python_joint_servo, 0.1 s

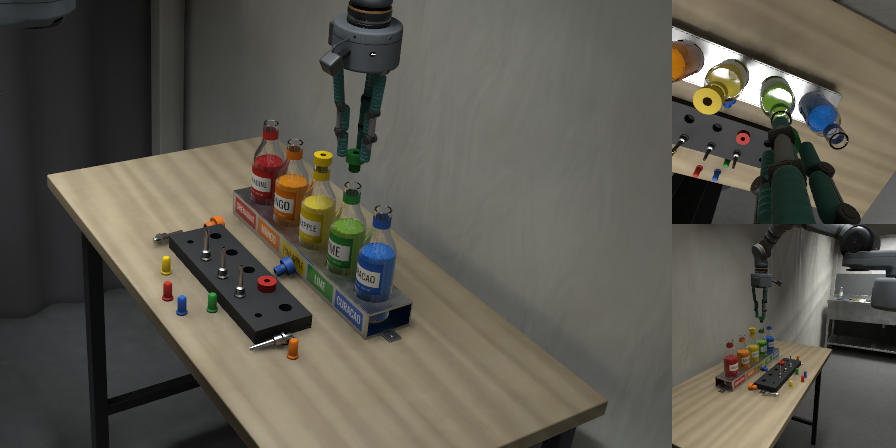R joints 8 7 56 75 -15 57 -95, 660 -135 261, 1 0 -100, 91 -42 1, 27. Torso joints 933. Camera -137 -1221 883, 51 71 -49, 84 -54 9
arm.servo_j([0.132, 0.121, 0.974, 1.313, -0.260, 0.987, -1.652])
arm.gripper.move(0.027)
torso.move(0.933)

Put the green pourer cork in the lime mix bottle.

arm.servo_j([0.132, 0.121, 0.998, 1.308, -0.254, 0.965, -1.646])
arm.gripper.move(0.018)
